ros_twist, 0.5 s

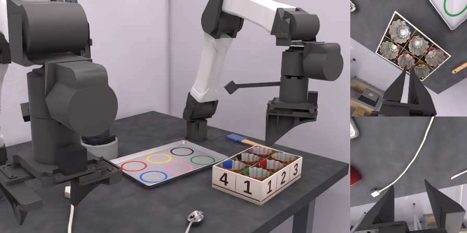R 398 -293 121, -3 -1 -100, -3 100 -1, 75. L 391 208 105, 5 -6 -100, -52 85 -7, 11. Camera 878 -463 386, -74 61 -27, 64 77 0

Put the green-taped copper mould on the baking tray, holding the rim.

right_twist: {linear: {x: 0.000, y: 0.000, z: 0.000}, angular: {x: 0.00, y: 0.00, z: 0.00}}
right_gripper: {position: 0.075}
left_twist: {linear: {x: -0.012, y: -0.080, z: -0.040}, angular: {x: -0.04, y: -0.09, z: 0.47}}
left_gripper: {position: 0.012}
